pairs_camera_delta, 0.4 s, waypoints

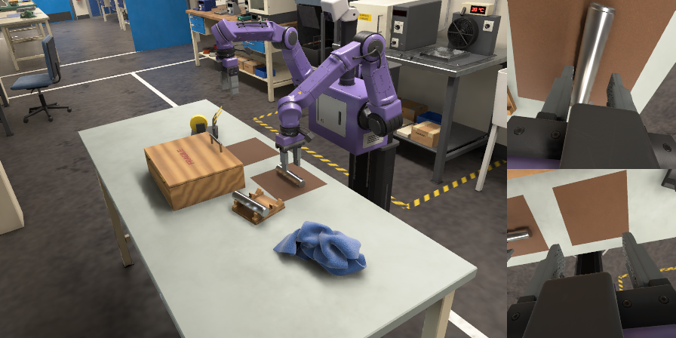R -91 -307 1550, 7 87 49, -48 -40 78, 73. L 135 -16 1459, 7 87 48, 83 -32 45, 44. Base. Camera 1644, -8 -87 -48

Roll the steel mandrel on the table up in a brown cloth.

R: position x=+72 y=+61 z=-3 rotation rx=+0.0 ry=-0.3 rz=-0.1 grip=-11 | L: position x=+27 y=+0 z=-11 rotation rx=-1.3 ry=-15.1 rz=-8.4 grip=-3 | base forward=+0 left=+0 turn_left=+0.0
